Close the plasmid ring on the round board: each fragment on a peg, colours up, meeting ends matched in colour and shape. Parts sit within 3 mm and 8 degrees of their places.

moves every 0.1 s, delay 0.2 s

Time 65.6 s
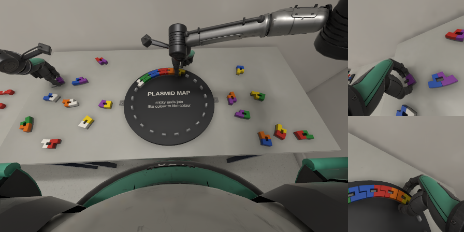C564 R510598356500600500525500597046t515517625i523577626m506577625r490540566l479540559e581523304 L377600344500600500552500415025t515473624i524433625m506434625r490458557l479459552e376526241 E498558

R539480472500477500500e558483470 L532476496500525500500
R552487461500469500500 L544479494500534500500
R559494455499466500500 L549486493500539500500
R560499454499467500500 L550494493500540500500
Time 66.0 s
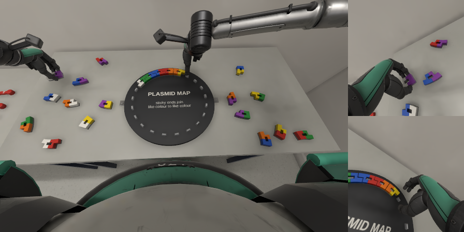C563 R524590346500600501496499600047t515516625i523578626m506578625r490540566l478539560e603518293 L389591342500600500522500403025t515473624i524433625m506434625r490458556l478458551e376527236 E498558

R559501455500469499500 L548500493500540499500
R558501457500471499500 L547501494500539499500
R558500459499473500500 L546500494500538499500
R559500460499475500500 L547500493500538499500
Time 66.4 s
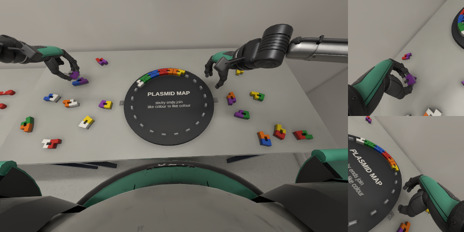C563 R547590328501600501453500588047t515516625i523578626m506578625r490540566l478539560e628524259 L408590340499600500467500406025t515473624i524433625m506434625r490458556l478458551e376526238 E498558

R559501458500477500500e503532410 L548500493500539499500
R559503454500479500500e491530416 L549501493499540500500
R557507452499480500500e483526425 L549500494499540500500
R558512451498482499500e478519437 L549500494500540499500
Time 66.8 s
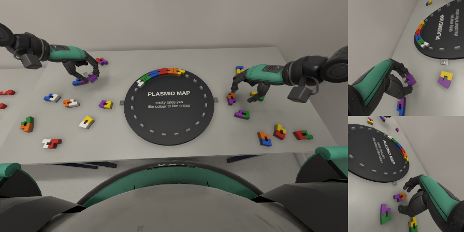C563 R571589311500600502427499568047t515516625i523578626m506578625r490540566l478539560e631536222 L428589337499600500422500437025t515473624i524433625m506434625r490458556l478458551e377524248 E498558

R557514454498486500500e477512448 L549500494500540499500
R555515457498490500500e478507458 L549501494500540500500
R544514467499493499500e483505472 L548502494500539500500
R530515477 L545506494500537500500
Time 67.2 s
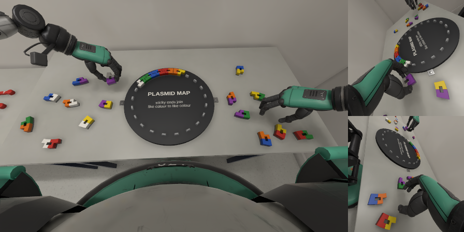C563 R593594292499600501415499552047t515516625i523578626m506578625r490540566l478539560e621542199 L449590334500600500401500489025t515473624i524433625m506434625r490458556l478458551e384522264 E498558

R516512488 L534509496500528500500
R506510495 L522512497500519500500
R501505499 L511511498500509499500
L504510499500503499500
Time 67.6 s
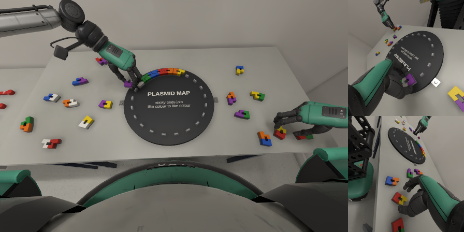C564 R601599286500600501413500549047t515516625i523578626m506578625r490540566l478539560e618543194 L463593332500600500405500531025t515473624i524433625m506434625r490458556l478458551e393524278 E498558

L500506500
L499504500
L499503500
Le501497501
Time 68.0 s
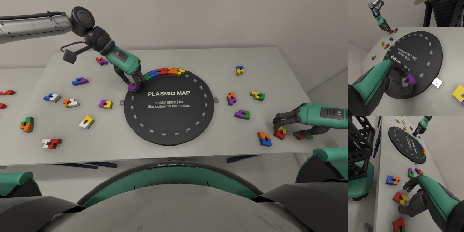C563 R601600286500600500413500549047t515516625i523578626m506578625r490540566l478539560e618543194 L464596332501600500406500534025t515473624i524433625m506434625r490458556l478458551e395526279 E498558

L500500500
hold
hold
R500500500
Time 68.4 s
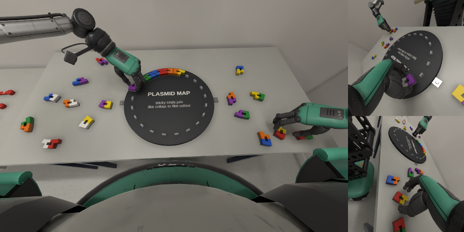C563 R601600286500600500413500550047t515516625i523578626m506578625r490540566l478539560e618543195 L464597332501600500406500533025t515473624i524433625m506434625r490458556l478458551e395525279 E498558

R500502501 L499500500
R500504502
R500505502500499500500 L499502500
R500505501t500502500i500498500m500499500 L499503500
R499505500t501505500m500498500 L499504500
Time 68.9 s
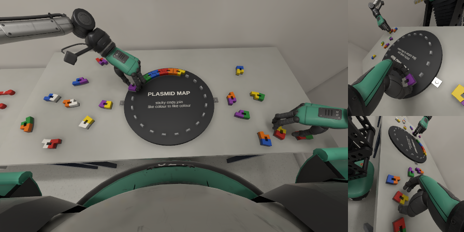C563 R602601286500600500413500549047t515516625i523578626m506578625r490540566l478539560e619543195 L464597332500600500406500533025t515473624i524433625m506434625r490458556l478458551e395525279 E498558

R499505500t500502500i500499500m500499500 L500505500
R500506500i500499500m500498500 L500505500
R500506500 L500504501500500501500
R500506500 L500504501
